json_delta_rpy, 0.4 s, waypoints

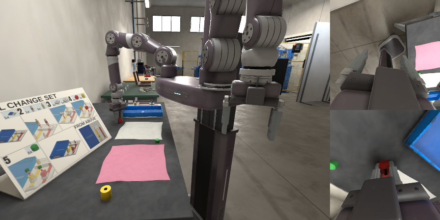R 281 -426 857, 0 0 -100, -94 -33 0, 25. L 141 373 1070, 1 1 -100, 64 -77 0, 94. Base. Camera 501 594 1236, -47 -83 -29, -87 49 1

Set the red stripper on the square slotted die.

{"right": {"position": {"x": -11.6, "y": -7.7, "z": 32.9}, "rotation": {"roll": 0.1, "pitch": 0.1, "yaw": 2.8}, "grip": 0.00}, "left": {"position": {"x": 0.2, "y": -0.2, "z": 0.0}, "rotation": {"roll": -0.1, "pitch": 0.0, "yaw": 0.0}}, "base": {"forward": -0.1, "left": 0.1, "turn_left": 0.0}}
